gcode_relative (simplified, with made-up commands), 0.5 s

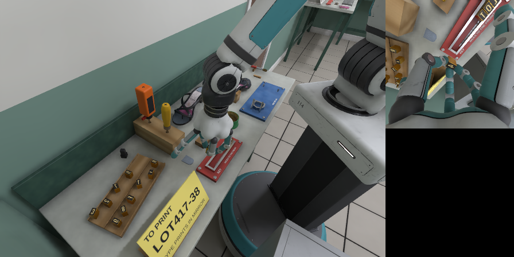R 465 -13 918, 0 0 -100, -38 93 0, 14, tips 0 -18 147, 104 -34 136, 9 14 147, -6 8 146, -105 -34 136. Base. Camera 619 338 1379, -19 -68 -71, -97 23 4

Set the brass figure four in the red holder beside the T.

G91 G1 X-64.2 Y-44.7 Z-52.0 A0.0 B0.1 C-1.8 S0.0
